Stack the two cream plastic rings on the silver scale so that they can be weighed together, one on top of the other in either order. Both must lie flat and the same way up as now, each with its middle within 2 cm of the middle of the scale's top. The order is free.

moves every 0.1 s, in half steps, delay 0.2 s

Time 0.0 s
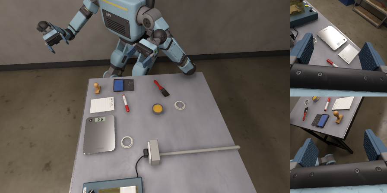C552 R366651468563537431422526443094e331696579 L491621399434524429426497567094e582686456

hold
R500496500 L500496500
R500486500e500486500 L500486500e500486500
R500472500e501472502 L500474500e500472503
R501460502e500460500 L500462500e500462500
R501452502e498456497 L501452502e501454494
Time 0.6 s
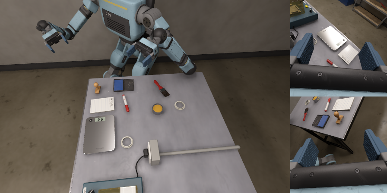C552 R366648468563536431422526443094e331692579 L491617399434524429426497567094e582682456

R500452500e498456497 L500452500e501452494
R499456498e499458498 L500454500e500456497
R500460500e500460500 L500458500e499458498
R500460500e500460500 L500460500e500460500
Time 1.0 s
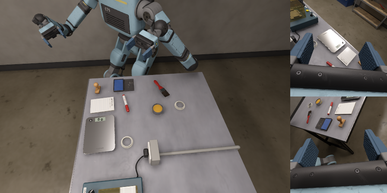C552 R366639468563536431422526443094e331685579 L491608399434524429426497567094e582674455

R500460500e500460500 L500462500e500462500
R500460500e500460500 L500462500e500462500
R500464500e501462502 L500462500e500462500
R500462500e501462502 L500462500e500462500
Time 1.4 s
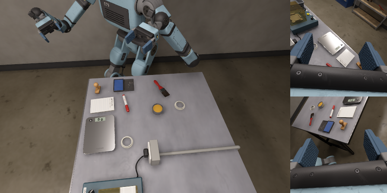C552 R366630468563536431422526443094e331676578 L491599399434524429426497567094e582665454

R500462500e501462502 L500462500e498462501
R500460500e500460500 L500460500e500460500
R500464500e501462502 L500464500e500462503
R500474500e504466505 L500474500e497472510
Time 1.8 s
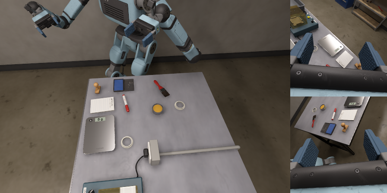C552 R366621468563536431422526443094e331667578 L491590399434524429426497567094e582657454

R500488500e504482505 L500488500e499486508
hold
hold
hold
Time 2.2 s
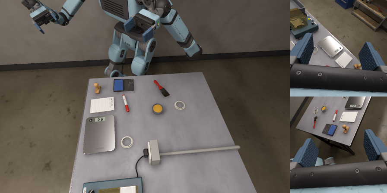C552 R366617469563537431422526443094e331661579 L491586399434524429426497567094e582651456

L500498500
hold
L510510500
L522526498502498499500
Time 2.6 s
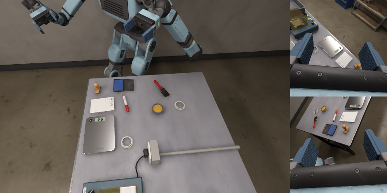C552 R366616468563537431422526443094e331661579 L491586399434524429426497567094e582651456

L539548498506494498500
L554566498511488494500
L563576496517482492500
L563576496521478491500
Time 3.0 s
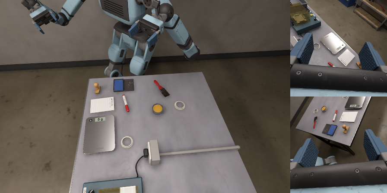C552 R366616468563536431422526443094e331661579 L499596399438529427423496564094e581660466

L560576496523476490500
L562576495523474487500
L563576496523474487500
L563576499524474489500e515506549
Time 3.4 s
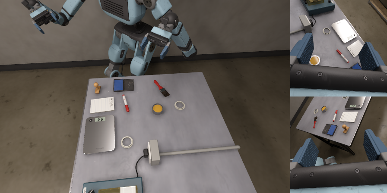C552 R366616468563536431422526443094e331661579 L511611398452543423414493550094e582666476

L563574499524474489500e516504546
L563574499523476490500e513504543
L562576498523476490500e512504541
L563574499524476489500
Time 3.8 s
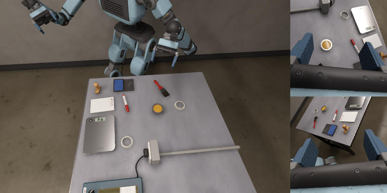C552 R366616468563536431422526443094e331661579 L525627398471559425405494531094e585668487

L563576499521476488500
L564580498520478490500
L562582498515484493500
L559582497508492497500
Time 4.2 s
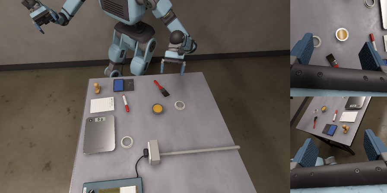C552 R366616468563536431422526443094e331661579 L541647397491574434401499511094e588669499

L556584494
L552588492
L546590487
L539592485
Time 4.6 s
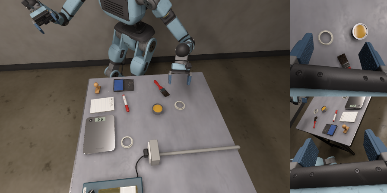C552 R366616468563536431422526443094e331661579 L552663396495577436400500508094e587671508

L529592482
L521588481
L509572483
L502550486
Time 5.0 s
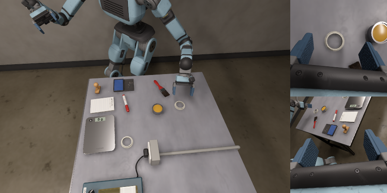C552 R366616468563537431422526443094e331661579 L560684392495577436400500508094e584674516

L499528493
L499510498
hold
hold
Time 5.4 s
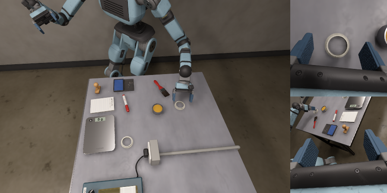C552 R366616468563537431422526443094e331661579 L561694390495577436400500508094e581676516

L498514494500500500488
L496530488
L495540486
L496544488500498500500
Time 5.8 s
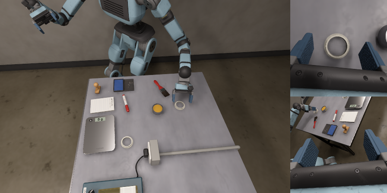C552 R366616468563536431422526443094e331661579 L561696389495577436400500508084e581677516

L498534494
L502520499
hold
hold
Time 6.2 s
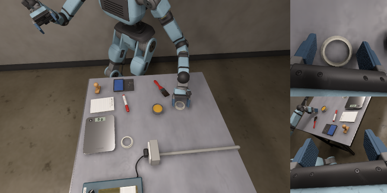C552 R366616468563537431422526443094e331661579 L560704387495577436400500507082e578679515

hold
L500502500500500500478
hold
hold
hold
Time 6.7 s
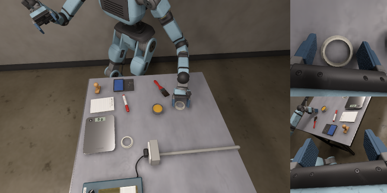C552 R366616468563536431422526443094e331661579 L560704387496577436400500507082e578679515

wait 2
L499498498500500500494
L499484498
L497462500
L486438495
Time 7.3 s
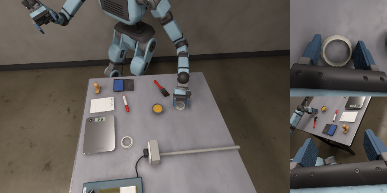C552 R366616468563536431422526443094e331661579 L560704387496577436400500507065e578679515

L470424488500502500500
L444432477500508500500
L423448469500514500500
L411466463500518500500
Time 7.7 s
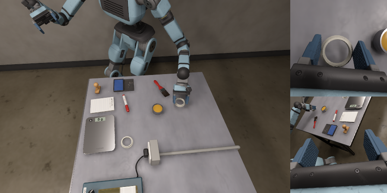C552 R366616469563536431422526443094e331661579 L555690385495577436400500508065e580677508

L404480461500522500500
L402490462500526500500
L401494463501528502500
L401498463501528502500
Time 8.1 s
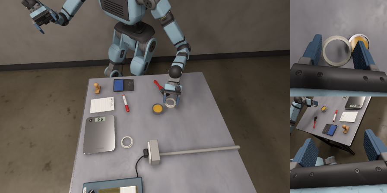C552 R366616468563537431422526443094e331661579 L538684378487577437402500520064e578677497

L401500463500528500500
L401500463498528501500
L401500463500528503500
L401500463501526502500
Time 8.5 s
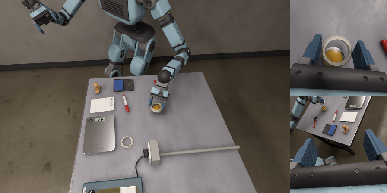C552 R366616468563537431422526443094e331661579 L515683370475577442409500540064e574675481

L401500463500526500500e450496435
L401500463498528501500e442498439
L401500463500528503500e439494438
L401500463501528502500e435492439
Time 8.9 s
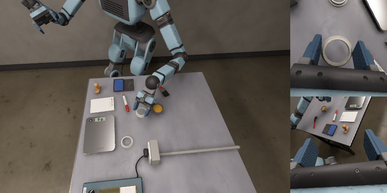C552 R366616468563537431422526443094e331661579 L493683362463577448419500558064e565673466

L399502465500526500500
L399502465498526501500
L402500465498526501500
L402502465500524500500e415486452
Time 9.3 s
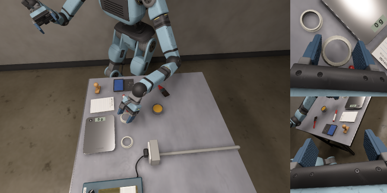C552 R366616468563537431422526443094e331661579 L469683353452577458434500575064e546670449

L402504465501520502500e407486458
L405510465500514500500e409484464
L411516468498508501500
L437522478
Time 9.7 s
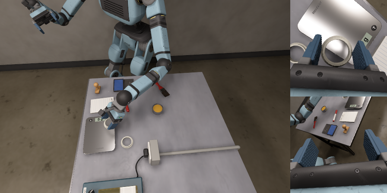C552 R366616468563537431422526443094e331661579 L447684345445577467448500585064e527666440

L466524489
L486518495500500500500
hold
hold
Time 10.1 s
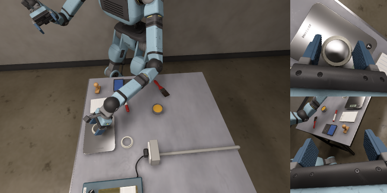C552 R366616468563537431422526443094e331661579 L436688341444577468450500586064e518665437

hold
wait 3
L503500500
hold
hold
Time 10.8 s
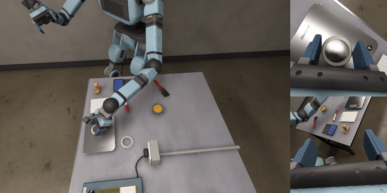C552 R366616468563536431422526443094e331661579 L436689341445577468450500586064e518665437

hold
L500516500
L498530501498500501500
L498540501
